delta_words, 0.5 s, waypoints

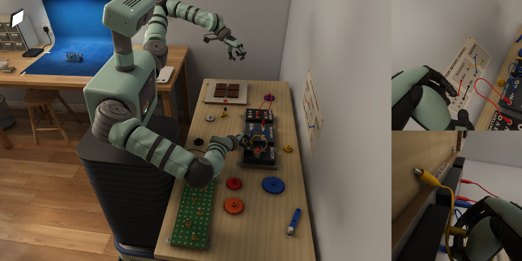R 200 849 893, 80 59 -3, 20 -21 96, 0, tips 9 34 88, 15 50 92, 6 38 52. L 159 585 1173, 22 96 -19, -74 29 61, 14, tips 14 -21 91, 14 -59 92, 5 -36 63. Base. Camera 907, -4 64 77, 100 6 0

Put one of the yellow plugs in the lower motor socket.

R right 1 up 2 away 4 tipaway 0t508516489i505474484 L near 1 open 1t500500500i500500500m500500500 B500500500
